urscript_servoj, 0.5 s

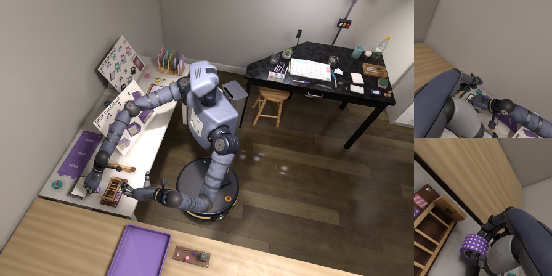R joints 81 10 -103 49 75 -35 -2, 742 -46 858, 23 -21 -95, 69 73 0, 24, tips 16 29 124, 21 68 125, 4 69 125, -12 63 122, -28 65 110. L joints 36 23 12 114 75 -86 55, 531 188 1184, 2 -95 -31, -100 -1 -4, 96, tips 15 12 123, 21 -106 124, 4 -106 125, -13 -107 122, -28 -104 102. Torso joints 693. Base. Camera 547 785 2264, -31 -49 -81, -87 49 4
servoj([1.4102, 0.1754, -1.7900, 0.8526, 1.3089, -0.6117, -0.0432]) # right
rq_move(190) # right
set_thumb([0.016, 0.029, 0.124]) # right
set_index([0.021, 0.068, 0.125]) # right
set_middle([0.004, 0.069, 0.125]) # right
set_ring([-0.012, 0.063, 0.122]) # right
set_little([-0.028, 0.065, 0.110]) # right
servoj([0.6268, 0.4099, 0.2168, 1.9815, 1.3163, -1.4971, 0.9661]) # left
rq_move(0) # left
set_thumb([0.015, 0.012, 0.123]) # left
set_index([0.021, -0.106, 0.124]) # left
set_middle([0.004, -0.106, 0.125]) # left
set_ring([-0.013, -0.107, 0.122]) # left
set_little([-0.028, -0.104, 0.102]) # left
set_torso([0.693])
set_base([0.000, 0.000, 0.0000])

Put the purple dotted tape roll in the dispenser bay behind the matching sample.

servoj([1.4471, 0.1969, -1.7953, 0.9402, 1.2645, -0.6486, 0.0422]) # right
rq_move(227) # right
set_thumb([0.016, 0.035, 0.122]) # right
set_index([0.021, 0.061, 0.124]) # right
set_middle([0.004, 0.066, 0.124]) # right
set_little([-0.028, 0.064, 0.110]) # right
servoj([0.6252, 0.4098, 0.2179, 1.9835, 1.3164, -1.4970, 0.9663]) # left
set_base([0.000, 0.000, 0.0002])
